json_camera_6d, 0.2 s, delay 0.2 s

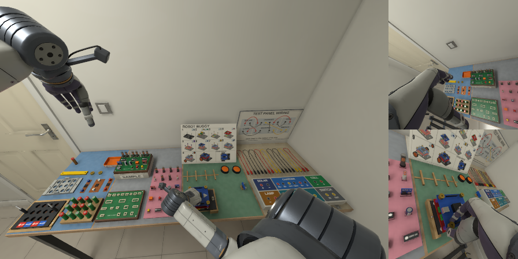R -20 381 670, 0 82 57, 67 -42 61, 4, tips 15 34 124, 16 60 126, 7 44 64, -10 42 56, -22 41 52. L -335 -46 413, 0 82 57, 61 46 -65, 96, tips 15 12 123, 21 -106 124, 4 -106 125, -13 -107 122, -28 -104 102. Base. Camera 788, 0 -82 -57
{"right": {"position": [-0.020, 0.381, 0.670], "rotation": [-0.746, -0.382, 0.545, 0.666, -0.425, 0.613], "gripper": 0.004, "thumb": [0.015, 0.034, 0.124], "index": [0.016, 0.060, 0.126], "middle": [0.007, 0.044, 0.064], "ring": [-0.010, 0.042, 0.056], "little": [-0.022, 0.041, 0.052]}, "left": {"position": [-0.335, -0.046, 0.413], "rotation": [0.795, -0.347, 0.497, 0.606, 0.455, -0.652], "gripper": 0.096, "thumb": [0.015, 0.012, 0.123], "index": [0.021, -0.106, 0.124], "middle": [0.004, -0.106, 0.125], "ring": [-0.013, -0.107, 0.122], "little": [-0.028, -0.104, 0.102]}, "base": [0.000, 0.000, 0.000]}

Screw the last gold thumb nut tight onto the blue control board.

{"right": {"position": [-0.021, 0.381, 0.670], "rotation": [-0.972, -0.136, 0.192, 0.235, -0.555, 0.798], "gripper": 0.009, "thumb": [0.015, 0.029, 0.124], "index": [0.015, 0.064, 0.125], "middle": [0.007, 0.044, 0.065], "ring": [-0.010, 0.041, 0.058], "little": [-0.021, 0.041, 0.052]}, "left": {"position": [-0.335, -0.046, 0.413], "rotation": [0.796, -0.348, 0.496, 0.606, 0.455, -0.652], "gripper": 0.096, "thumb": [0.015, 0.012, 0.123], "index": [0.021, -0.106, 0.124], "middle": [0.004, -0.106, 0.125], "ring": [-0.013, -0.107, 0.122], "little": [-0.028, -0.104, 0.102]}, "base": [0.000, 0.000, 0.000]}
